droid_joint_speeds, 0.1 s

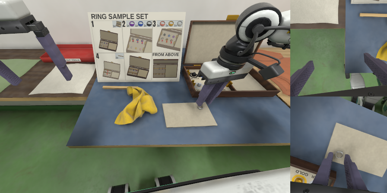R joints 123 64 -114 122 -74 88 -130, 372 -276 48, 0 0 -100, -8 100 0, 29. L joints 143 42 -123 97 -53 92 -136, 431 241 181, 0 0 -100, 0 -100 0, 128. Torso joints 208. Base. Head -9 49. Camera 147 -12 375, 65 -10 -75, -15 -99 0

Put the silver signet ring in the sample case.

[-0.16, -0.01, -0.08, 0.04, -0.17, -0.17, 0.38, 0.77, 0.00, 0.00, 0.00, 0.00, 0.00, 0.00, 0.00, 0.00, 0.000, 0.000, 0.000, 0.00, 0.00, 0.00]
